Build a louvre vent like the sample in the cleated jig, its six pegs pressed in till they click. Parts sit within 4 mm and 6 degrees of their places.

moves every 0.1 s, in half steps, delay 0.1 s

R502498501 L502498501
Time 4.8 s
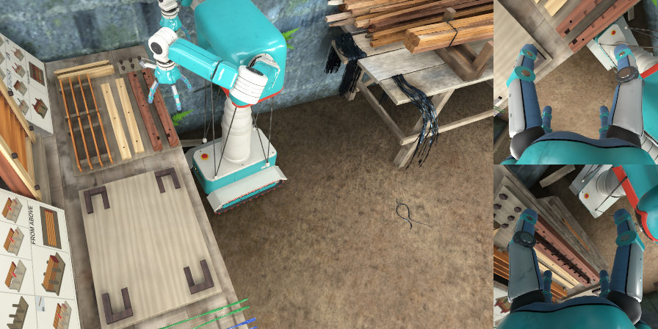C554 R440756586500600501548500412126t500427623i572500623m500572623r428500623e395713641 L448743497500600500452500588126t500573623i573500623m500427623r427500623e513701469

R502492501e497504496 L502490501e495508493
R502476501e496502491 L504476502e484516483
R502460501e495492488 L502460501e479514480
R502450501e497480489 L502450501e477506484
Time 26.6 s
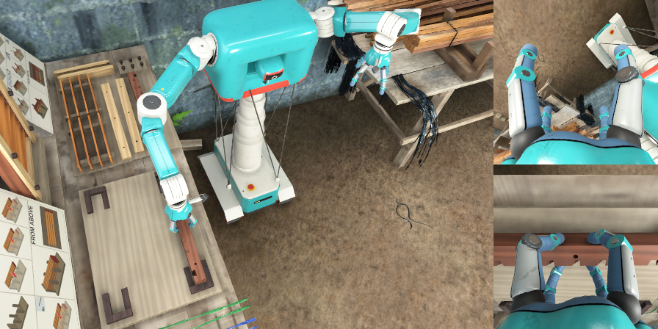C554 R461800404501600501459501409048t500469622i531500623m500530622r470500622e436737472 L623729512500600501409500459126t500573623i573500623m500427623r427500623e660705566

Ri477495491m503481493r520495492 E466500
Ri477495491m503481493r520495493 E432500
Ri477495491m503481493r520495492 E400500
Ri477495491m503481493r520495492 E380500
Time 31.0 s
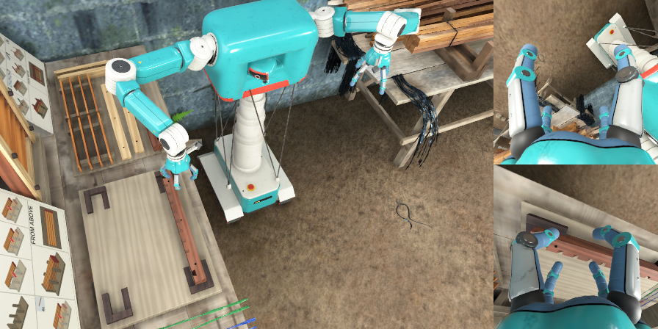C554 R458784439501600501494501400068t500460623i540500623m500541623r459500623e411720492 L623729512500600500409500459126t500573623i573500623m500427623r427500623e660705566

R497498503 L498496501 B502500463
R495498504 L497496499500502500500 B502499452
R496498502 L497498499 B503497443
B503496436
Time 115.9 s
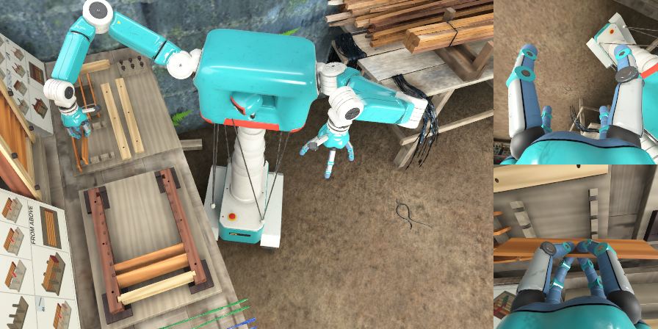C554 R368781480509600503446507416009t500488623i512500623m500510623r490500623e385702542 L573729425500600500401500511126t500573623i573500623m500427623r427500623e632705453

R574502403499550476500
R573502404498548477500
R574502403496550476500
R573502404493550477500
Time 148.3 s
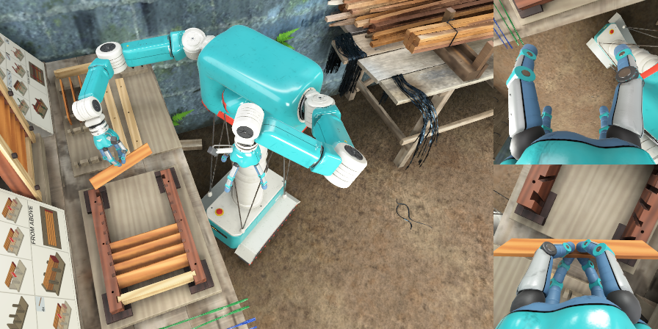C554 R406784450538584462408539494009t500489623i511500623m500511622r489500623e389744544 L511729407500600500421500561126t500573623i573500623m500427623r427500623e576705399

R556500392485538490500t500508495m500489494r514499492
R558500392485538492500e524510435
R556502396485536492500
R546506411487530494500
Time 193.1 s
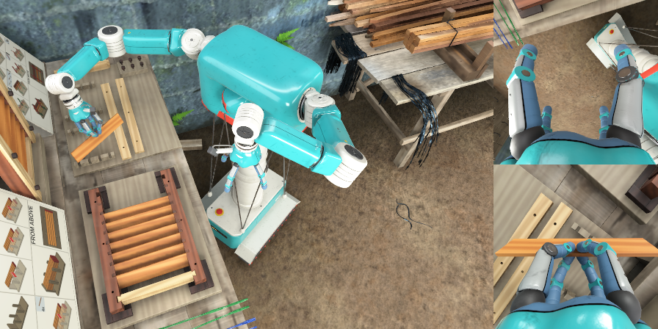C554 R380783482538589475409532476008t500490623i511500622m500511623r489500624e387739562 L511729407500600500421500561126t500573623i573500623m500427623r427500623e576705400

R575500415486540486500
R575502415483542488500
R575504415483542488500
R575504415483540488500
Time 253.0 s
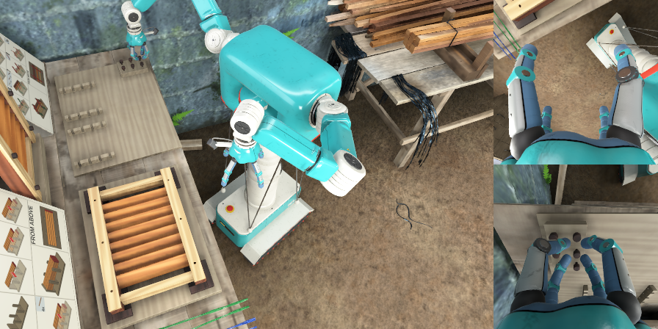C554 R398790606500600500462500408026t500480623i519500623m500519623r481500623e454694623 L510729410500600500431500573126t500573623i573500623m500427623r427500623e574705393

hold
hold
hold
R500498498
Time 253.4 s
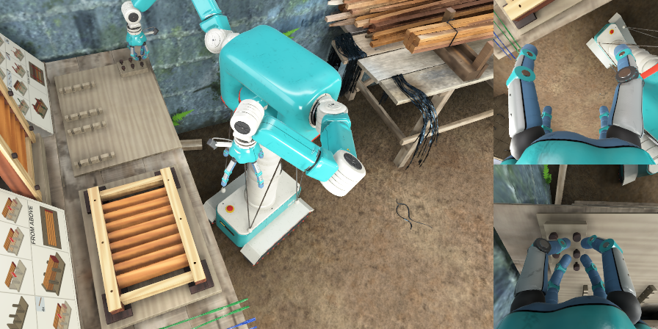C554 R398790606500600500462500408026t500480623i519500623m500519623r481500623e454694623 L510729410500600500431500573126t500573623i573500623m500427623r427500623e574705393

hold
R500498500
hold
hold
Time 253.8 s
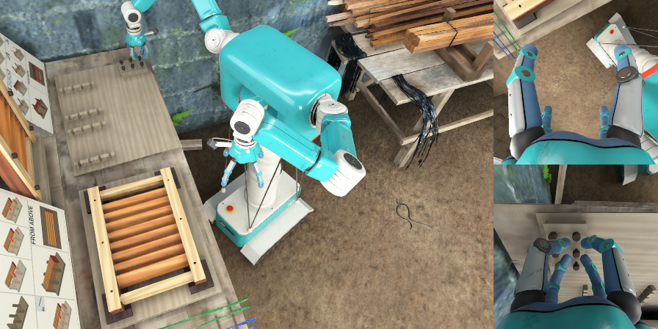C554 R398790605500600500462500408026t500480623i519500623m500519623r481500623e454694623 L510729410500600500431500573126t500573623i573500623m500427623r427500623e574705393

R502506500
R504516500
R504526500502500498500
R504530502
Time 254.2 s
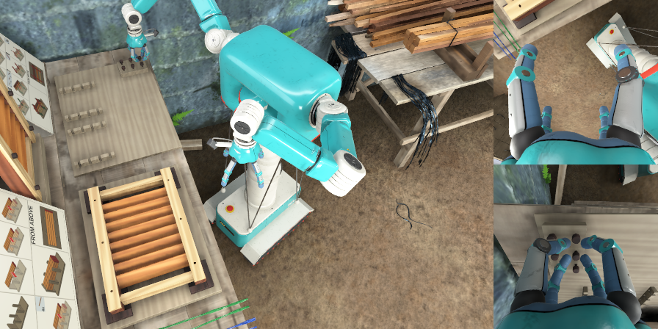C554 R398793605500600500462500408026t500480623i519500623m500519623r481500623e453695623 L510729410500600500431500573126t500573623i573500623m500427623r427500623e574705393

R502530502
R502528502
R502520500
R500514500
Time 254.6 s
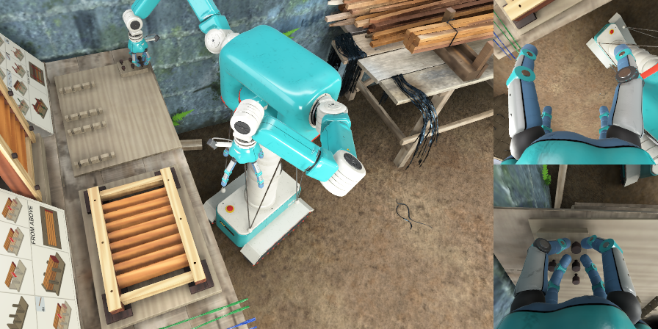C554 R398800605501600501462501408026t500480623i519500623m500519623r481500623e449697623 L510729410500600500431500573126t500573623i573500623m500427623r427500623e574705393

R500506500
hold
hold
Rt500505500i496500500m500496500r503500500
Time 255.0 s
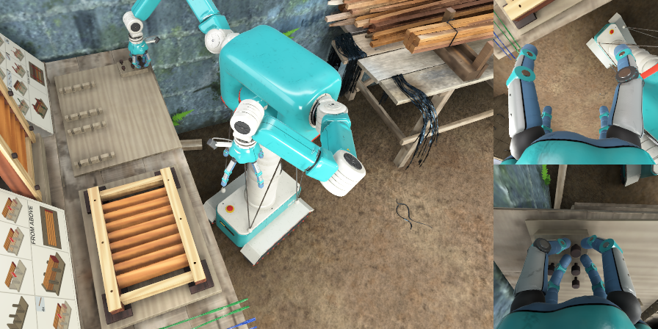C554 R398801605501600501462501408026t500480623i519500623m500519623r481500623e448698623 L510729410500600500431500573126t500573623i573500623m500427623r427500623e574705393

Ri495500500m500495500r504500500
Rt500506500i495500500m500495500r504500500
Rt500506500i495500500m500495500r505500500
Rt500505500i495500500m500495500r505500500
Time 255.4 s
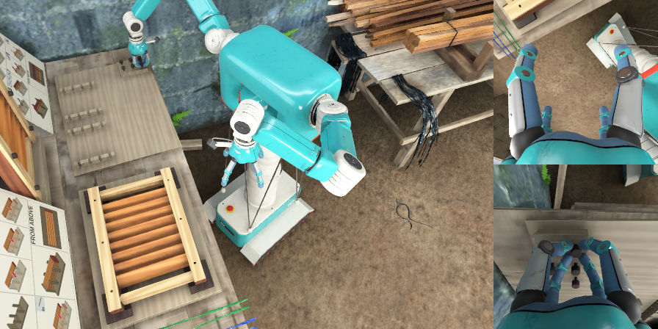C554 R398801605501600501462501408016t500486623i515500623m500515623r484500623e448698623 L510729410500600500431500573126t500573623i573500623m500427623r427500623e574705393

Ri495500500m500495500r505500500
Rt500500499i500500499m500500499r505500500
Rt500504498i495500497m500495497r504500498
Rt500508496i490500495m500489495r508500495
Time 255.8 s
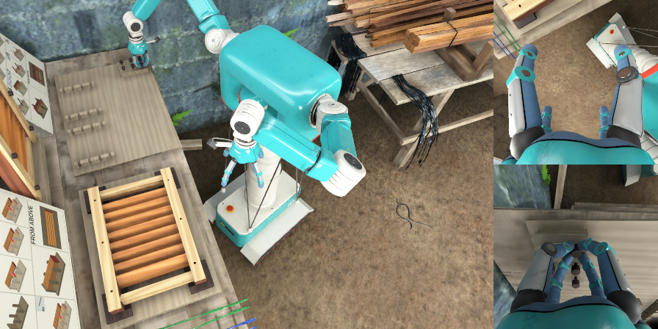C554 R398801605501600501462501408013t500487624i514500624m500514624r488500624e448698623 L510729410500600500431500573126t500573623i573500623m500427623r427500623e574705393

Rt500510495i486500493m500486493r511500493
Rt500508496i489500495m500489495r509500495
hold
Rr508500496
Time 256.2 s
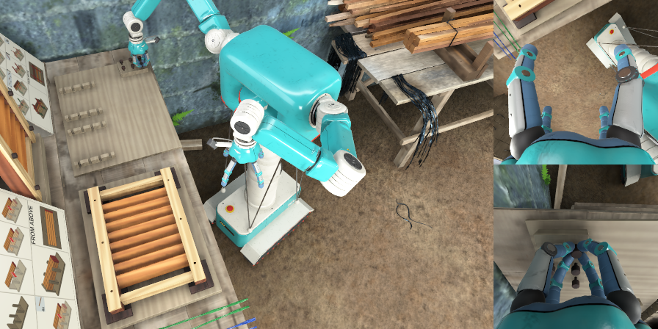C554 R398801605501600501462501408011t500489623i513500623m500513623r488500623e448698623 L510729410500600500431500573126t500573623i573500623m500427623r427500623e574705393

hold
hold
R500476502
R500448500
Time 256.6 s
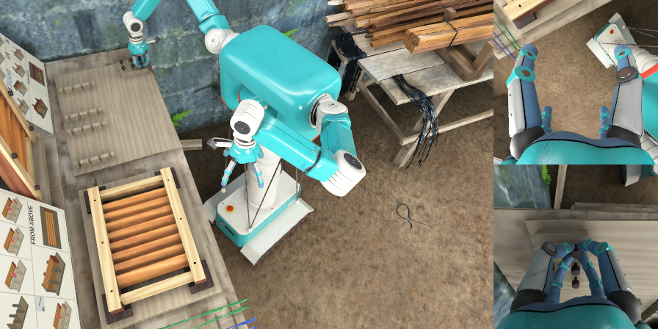C554 R398801605501600501462501408011t500489623i513500623m500513623r488500623e448698623 L510729410500600500431500573126t500573623i573500623m500427623r427500623e574705393

R502416498
R500400492500502500500
R485414464500510500500
R468440433498518500500t500509496i489500494m500488494r510500495
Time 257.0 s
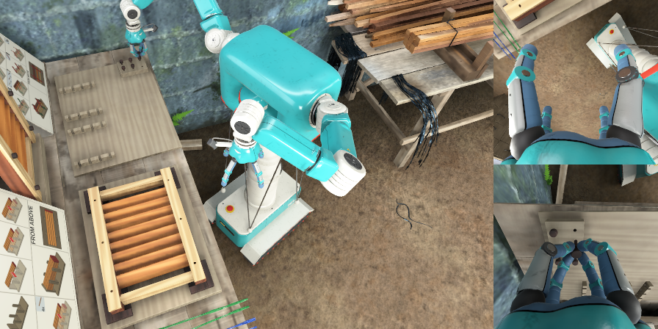C554 R398783604500600501460501408011t500489623i513500623m500513623r488500623e455692623 L510729410500600500431500573126t500573623i573500623m500427623r427500623e574705393

R458470409498524498500i487500493m500487493r511500494
R453490399500528498500t500509495
R451498393500530500500
R451498393500528502500
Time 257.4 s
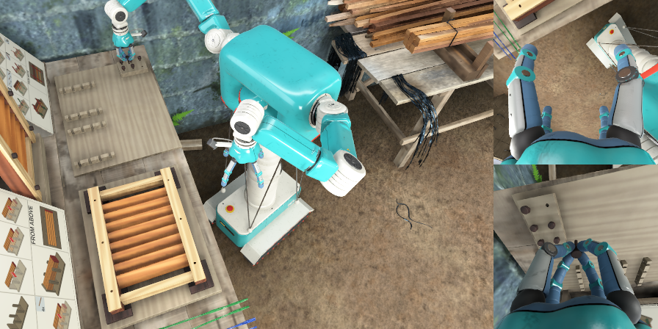C554 R388778584501600501444502417010t500489623i512500623m500513623r488500623e447698621 L510729410500600500431500573126t500573623i573500623m500427623r427500623e574705393

R458498407500524500500
R466498427498522500500
R477498449498516502500
R485498466500508502500
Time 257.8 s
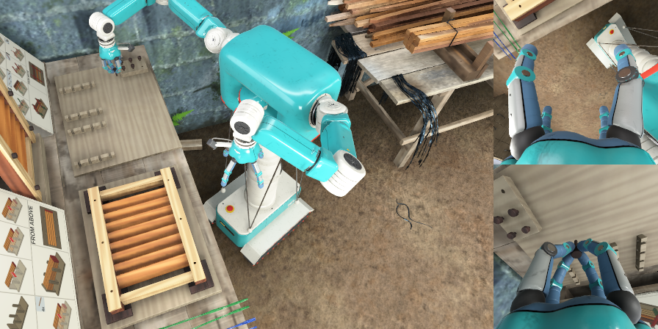C554 R380778565501600501431501428010t500489623i512500623m500513623r488500623e431715616 L510729410500600500431500573126t500573623i573500623m500427623r427500623e574705393

R494498484500504500500
hold
hold
hold
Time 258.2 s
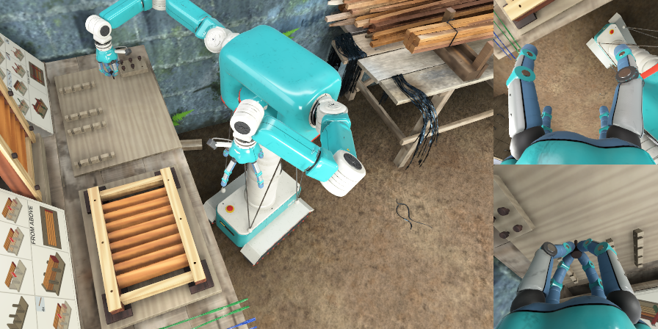C554 R378778562501600501429501430010t500489623i512500623m500513623r488500623e428719614 L510729410500600500431500573126t500573623i573500623m500427623r427500623e574705393

hold
hold
B501500506
B501500516
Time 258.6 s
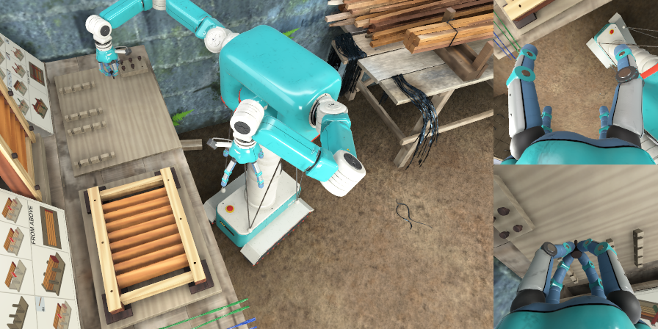C554 R378778562501600501429501430010t500489623i512500623m500513623r488500623e428719614 L510729410500600500431500573126t500573623i573500623m500427623r427500623e574705393

B502500528
R502496500 L506496502 B503501539
R500496496 B504502548
B505503558
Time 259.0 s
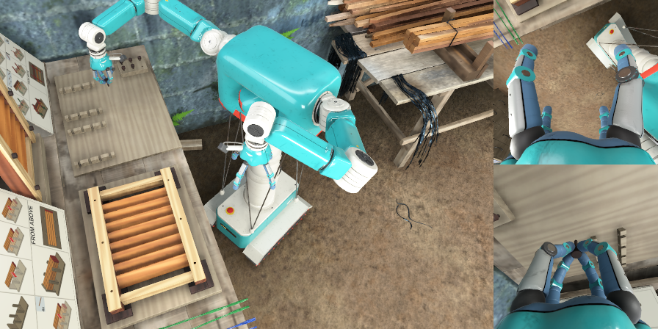C554 R374778547501600501435501424010t500489623i512500623m500513623r488500623e421719605 L520729407500600500425500566126t500573623i573500623m500427623r427500623e582705395

B506505565
R500498500 L502498500 B507507570
B507509570
B507511569
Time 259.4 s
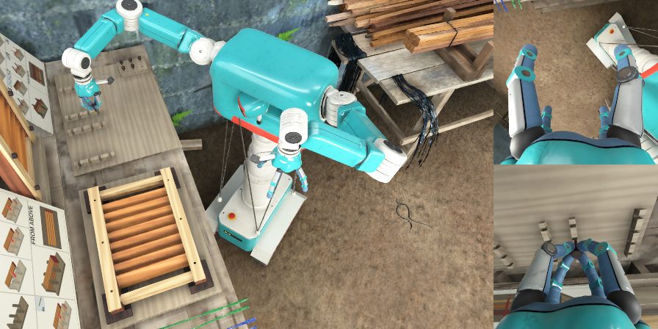C554 R370778509501600501453501412010t500489623i512500623m500513623r488500623e404720578 L541729403500600500413500549126t500573623i573500623m500427623r427500623e604705404

B508514570
B508516569
R503498497 B508518564
B507520559
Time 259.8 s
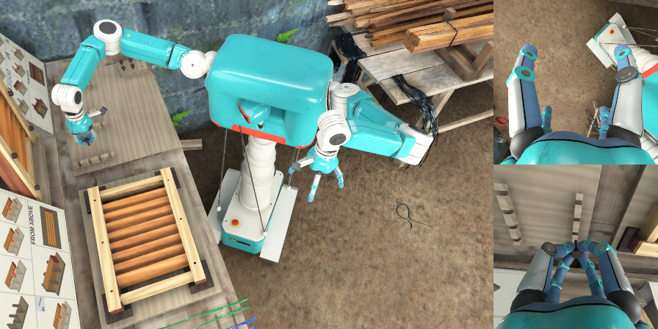C554 R374778467500600501475501403010t500489623i512500623m500513623r488500623e391720542 L565729404500600501404500528126t500573623i573500623m500427623r427500623e626705420

B507523550
B506525537
R499498502 B504527529
B503529519
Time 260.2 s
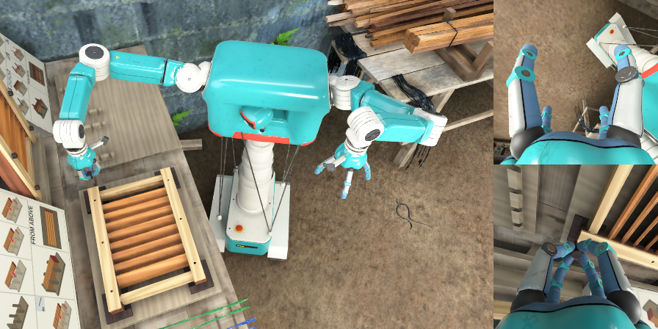C554 R384778434500600501493501400010t500489623i512500623m500513623r488500623e387720508 L584729408500600500400500509126t500573623i573500623m500427623r427500623e642705436

R498496506 B501530515
B500531504
Rm501486493r512499493 L497498500
R500498503m501486493
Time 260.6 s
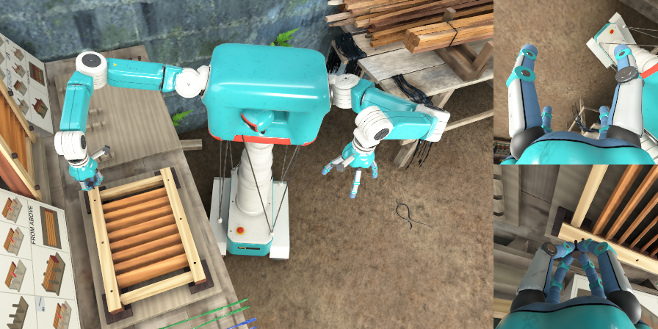C554 R387778426500600501498501400010t500489623i512500623m500513623r488500623e387719498 L588729409500600501400500504126t500573623i573500623m500427623r427500623e646705441

Rm501486493
Rm501486493 L502496504
Rt500507497i490499495m501490495r508499496
Rm501490495
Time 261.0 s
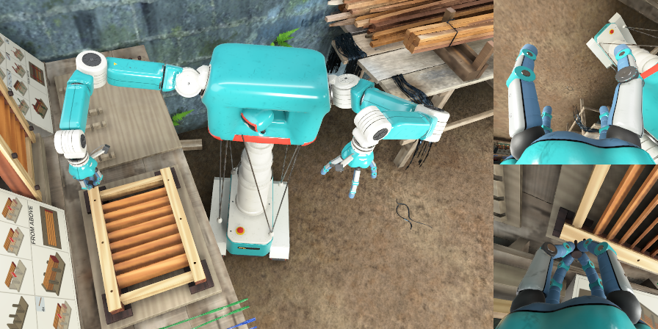C554 R387778427500600501497501400010t500489623i512500623m500513623r488500622e387719499 L587729408500600500400500505126t500573623i573500623m500427623r427500623e645705440

Ri490499495m501490495
Ri490499495m501490495r509499496
Ri490499495m501490495
Ri490499495m501490495
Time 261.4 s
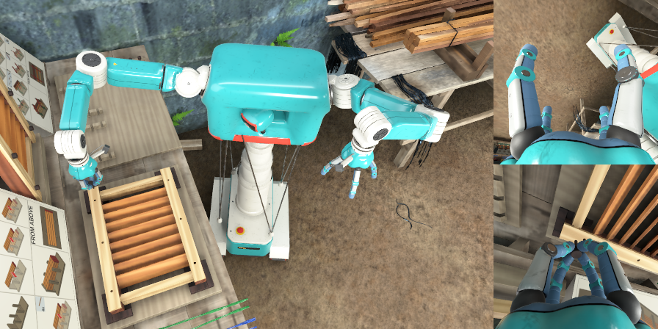C554 R387778427500600501497501400011t500489624i512500623m500513623r488500623e387719498 L587729408500600500400500505126t500573623i573500623m500427623r427500623e645705440

R503498494500502500500i490499495m501490495r509499495 B500500500
R509498476500506500500i490499495m501490495r509499495
R514500451497512500500i490499495m501490495r509499495
R528500423496518502500t500508496i490499495m502489495r509499495 L503498505
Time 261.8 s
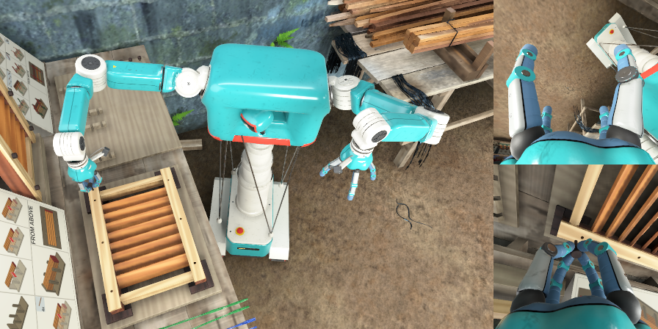C554 R387778423500600501494501400011t500489624i513500623m500513623r488500623e386721497 L586729407500600501400500506126t500573623i573500623m500427623r427500623e644705438

R536500406496522502500i490499495m502489495r509499495
R539504397496524502500i489499495m502489495r509499495 L503498503
R535504399496526502500i489499495m502489494r509499495 L500498497
R535500402497526503500i489499495m502488494r510499495
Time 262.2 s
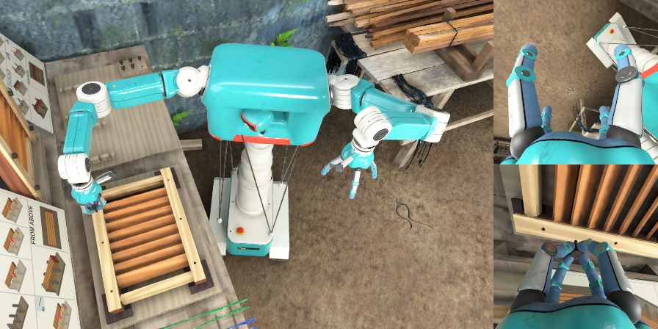C554 R395779402499600498478498403011t500489624i513500623m500513623r488500622e390733478 L588729408500600501400500505126t500573623i573500623m500427623r427500623e645705440

R532502408497526503500t500509496i488499494m502487494r511499495 L499496504
R525508425496522502500t500510495i487499493m502486493r512499494 L496498502
R517514445496516502500i486499492m502486492r512499493
R509518473i486499492m502486492r512499493 L499496501
